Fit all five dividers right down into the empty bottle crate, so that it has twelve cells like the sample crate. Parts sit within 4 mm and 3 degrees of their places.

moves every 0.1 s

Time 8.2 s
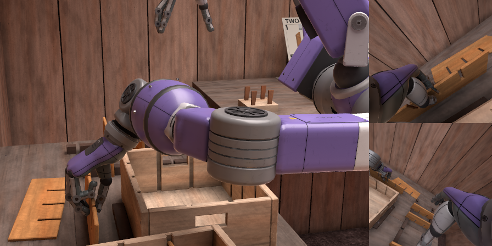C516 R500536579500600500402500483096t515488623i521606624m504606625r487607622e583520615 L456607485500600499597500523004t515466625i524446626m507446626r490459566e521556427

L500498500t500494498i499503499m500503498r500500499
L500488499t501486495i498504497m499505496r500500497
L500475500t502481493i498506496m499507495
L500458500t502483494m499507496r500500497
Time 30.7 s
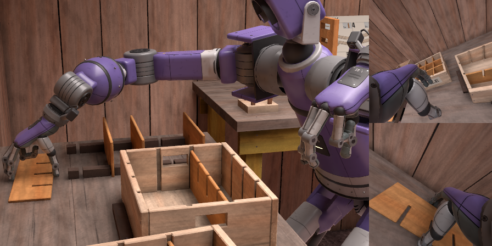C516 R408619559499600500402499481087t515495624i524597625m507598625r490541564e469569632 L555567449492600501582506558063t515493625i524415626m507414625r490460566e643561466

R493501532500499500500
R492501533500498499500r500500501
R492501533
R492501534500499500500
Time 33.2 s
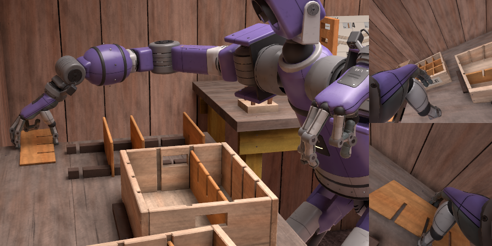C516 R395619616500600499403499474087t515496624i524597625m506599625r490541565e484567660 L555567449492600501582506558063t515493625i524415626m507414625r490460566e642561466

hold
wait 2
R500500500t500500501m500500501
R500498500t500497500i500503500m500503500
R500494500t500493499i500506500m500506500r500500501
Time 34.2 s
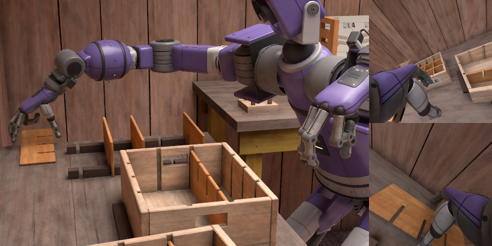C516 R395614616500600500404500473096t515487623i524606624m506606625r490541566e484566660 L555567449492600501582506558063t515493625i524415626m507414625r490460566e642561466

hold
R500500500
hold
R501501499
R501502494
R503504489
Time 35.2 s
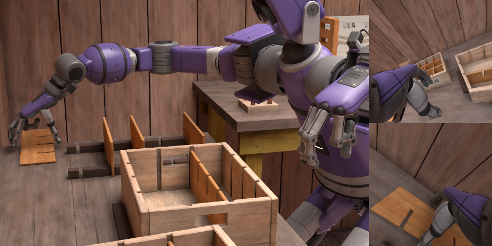C516 R397617610500600500404500473096t515488623i524606624m506606625r490541566e482567658 L555567449492600501582506558063t515493625i524415626m507414625r490460566e642561466

R501508497
R500505499
hold
hold
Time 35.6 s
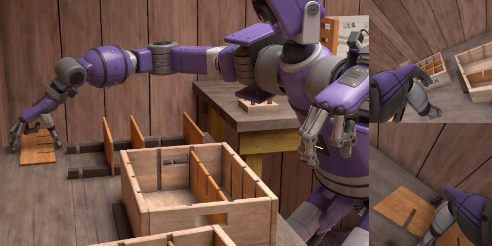C516 R397619609499600500404499473096t515488623i524606624m506606625r490541566e482568658 L555567449492600501582506558063t515493625i524415626m507414625r490460566e642561466

Rt500505501i500495501m500495500
hold
Rt500505501i500495501m500495500
R500501500t500505500i500495500m500494500
Rm500494500
Rt500504501i500499500m500498501
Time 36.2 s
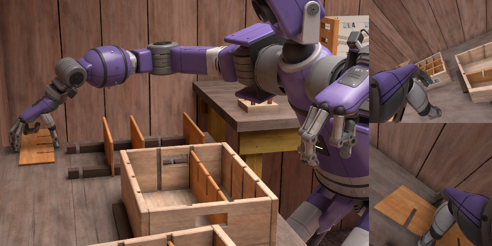C516 R397619609499600500404499473089t515495624i524598625m506601625r490541566e482568658 L555567449492600501582506558063t515493625i524415626m507414625r490460566e642561466

Rt500506502i500500501m500498501r500500497
Rt500504502m500499501
Rt500507501i500496501m500496501r500500497
Rm500496500r500500497
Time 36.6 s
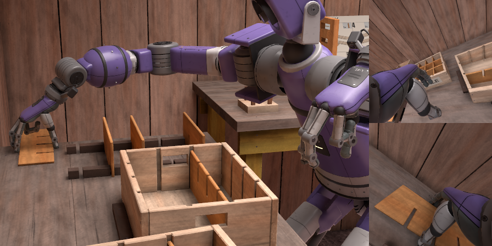C516 R397619609499600500404499473088t515497625i524599626m506601625r490541563e482568658 L555567449492600501582506558063t515493625i524415626m507414625r490460566e642561466

hold
Rr500500497
Ri499496500r500501498
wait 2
R500501502
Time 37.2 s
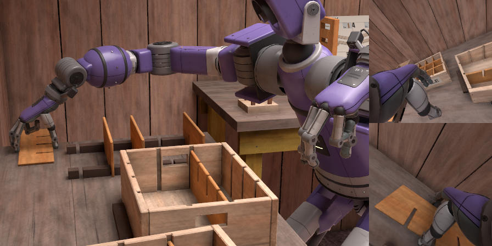C516 R397619609499600500404499473086t515497625i524598625m506599625r490542559e482568658 L555567449492600501582506558063t515493625i524415626m507414625r490460566e642561466

R499501505
R498501508
R498501510
R498501508
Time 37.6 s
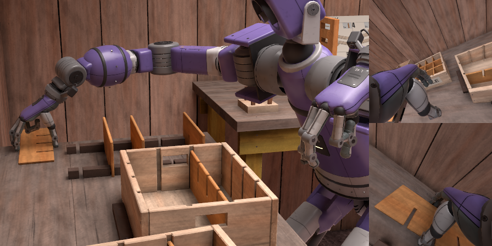C516 R396619611499600500404499473086t515498625i524598625m506599625r490542559e483568659 L555567449492600501582506558063t515493625i524415626m507414625r490460566e642561466

hold
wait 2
R500500500t500503500i500498500m500499500
R500498500t500501500i500501500m500500501
R500494500t500499500m500501500
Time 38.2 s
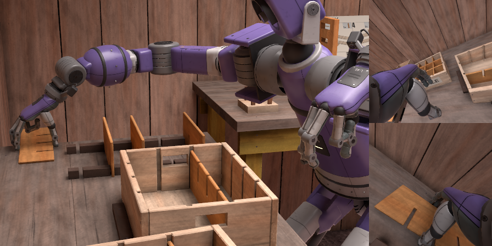C516 R396619612500600500404500473086t515497625i524599625m506599625r490542559e483568659 L555567449492600501582506558063t515493625i524415626m507414625r490460566e642561466

R500490500t500498500i500502500m500502500
R500488500t500495500i500504500m500504500r500500501
R500488500t500502499i500497500m500497500r500499507
R501491502500501502500t500509499i500489500m500490500
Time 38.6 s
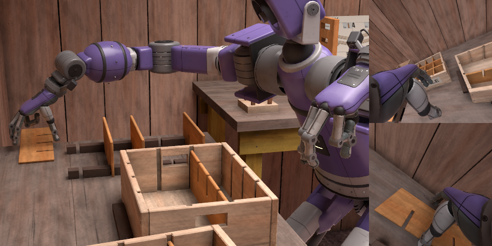C516 R396615612500600500404500473093t515494625i524602625m506602625r490542560e483567659 L555567449492600501582506558063t515493625i524415626m507414625r490460566e642561466

R502494504499501505500t500510500i500487500m500488500r500499505
R504498506498500508500t500511500i500488500m500488500
R505500507497500511500t500512500i500487500m500488500
R506500509497500512500i500487500m500488500
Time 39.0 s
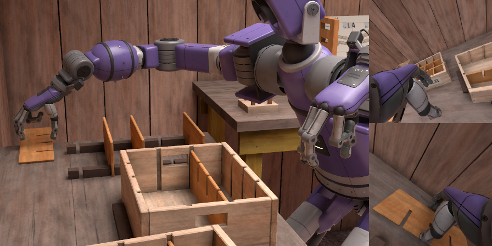C516 R397613615489599497404488474062t515508625i524584625m506586625r490540566e488566665 L555567449492600501582506558063t515493625i524415626m507414625r490460566e642561466

R507500509497500512500t500510500i500488500m500488500
R507500510496500513500t500510500i500495500m500490500
R507501509496500513500i500495500m500495500
R507500510496501513500t500503500m500497500
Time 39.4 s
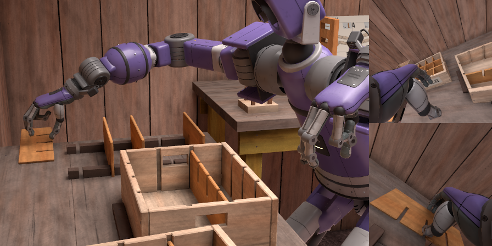C516 R399613618471595492408470475038t515520624i524574625m506573625r490540566e496563672 L555567449492600501582506558063t515493625i524415626m507414625r490460566e642561466

R507500509497500513500t500499500i500499500
R506500508497500512500t500503499i500498499m500496499r500500499
R505501506497500509500t500502500i500499500m500499500r499500500
R503501503498500505500t500504500i500498500m500499500r500500499
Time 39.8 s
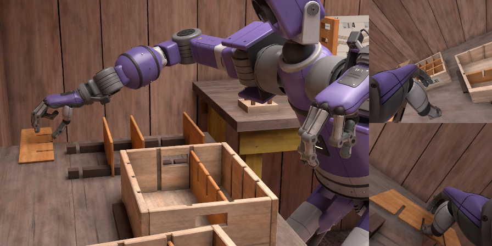C516 R401613622455589488414454477033t515523624i524571625m506570625r490540566e502561676 L555567449492600501582506558063t515493625i524415626m507414625r490460566e642561466

Rt500504499i500498500m500499499r500500497
Rt500499500i500501500m500501500r501500500
Ri500501500r500500501
R500500501500500501500
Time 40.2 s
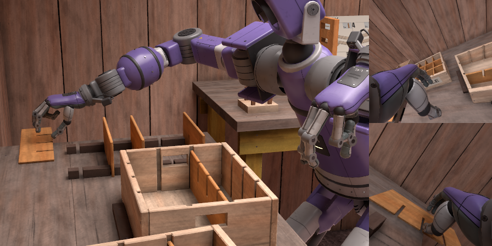C516 R401613622454588488415452478032t515523624i524571625m506571625r490540565e502561676 L555567449492600501582506558063t515493625i524415626m507414625r490460566e642561466

R501500504499500504500
R503500506498500508500
R505501508498500510500
R506502508497500512500
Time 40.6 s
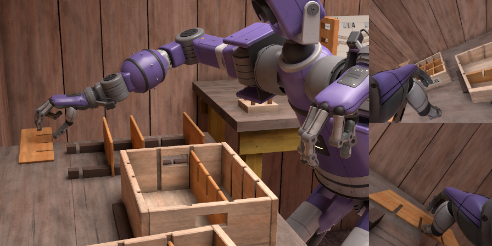C516 R402613624446583486420444479034t515522624i524571625m506571625r490540566e505562678 L555567449492600501582506558063t515493625i524415626m507414625r490460566e642561466

R506502509497500513500
R506501509497500513500
R505501507497499512500
R504501506497499510500e506508503 Le500499500
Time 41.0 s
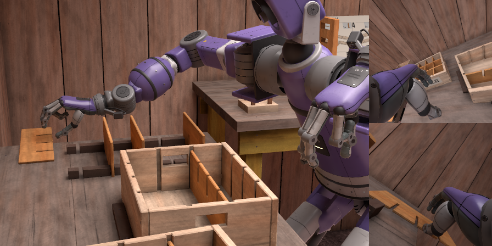C516 R404613627432571482431430481034t515522624i524571625m506571625r490540566e508564680 L555567449492600501582506558063t515493625i524415626m507414625r490460566e642561466

hold
R501500501499500502500
hold
R500500500
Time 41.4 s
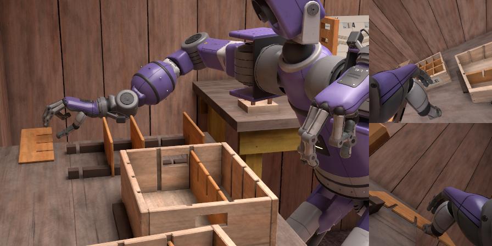C516 R405613628428567481435426483034t515522624i524571625m506571625r490540566e509566680 L555567449492600501582506558063t515493625i524415626m507414625r490460566e643560466

R499501500
R500507500
R500515499
R499520499
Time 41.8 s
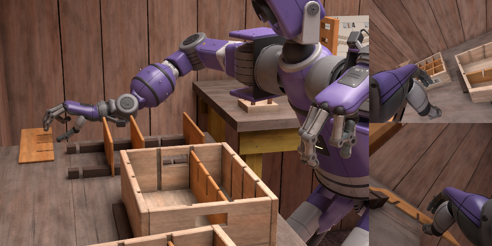C516 R404617628428567481435426483034t515522624i524571625m506571625r490540566e508566679 L555567449492600501582506558063t515493625i524415626m507414625r490460566e643560466

R496520499
R489514497
R482506495
R478502494
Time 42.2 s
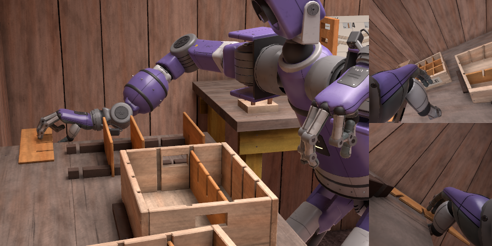C516 R399622626428567481435426483034t515522624i524571625m506571625r490540566e501567676 L555567449492600501582506558063t515493625i524415626m507414625r490460566e643560466

R480500495
R486496497
R494493499
R499489499
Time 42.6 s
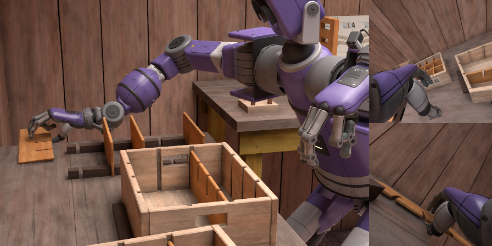C516 R394620625428567481435426483034t515522624i524571625m506571625r490540566e497567673 L555567449492600501582506558063t515493625i524415626m507414625r490460566e643560466

R500486499
R499484500t500501500
R499484500
R497484499
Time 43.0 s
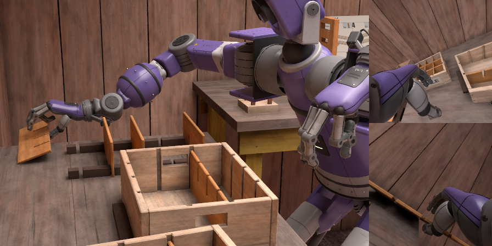C516 R394614625428567481435426483034t515522624i524571625m506571625r490540566e500566674 L555567449492600501582506558063t515493625i524415626m507414625r490460566e643560466

R496486499
R497491500
hold
Rt499501500
Rt499500500i500498500m500498500
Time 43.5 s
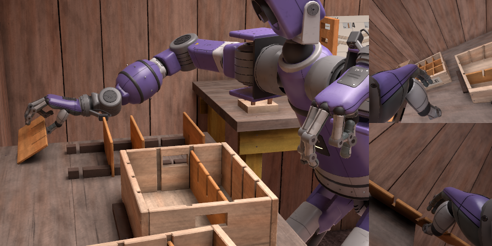C516 R393610625428567481435426483034t515522624i524571625m506571625r490540566e500566675 L555567449492600501582506558063t515493625i524415626m507414625r490460566e643560466

Ri500496500m500496500
Rm500496500
Rt501500500i500496500m500496500
Ri500496500m500495500
